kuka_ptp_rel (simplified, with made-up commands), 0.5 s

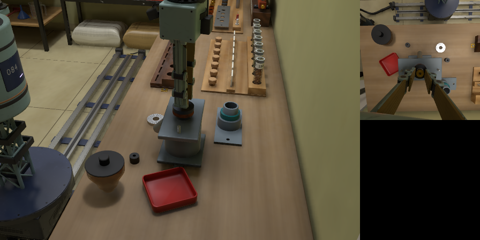R joints 21 44 89 0 47 -13, 830 -315 181, 0 0 -100, 14 99 0, 34. Torso joints 164. Camera 940 -1075 637, -13 81 -57, 99 16 1

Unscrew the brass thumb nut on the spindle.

PTP_REL {A1 -0.08, A2 0.02, A3 -0.06, A4 -0.28, A5 0.10, A6 44.61}
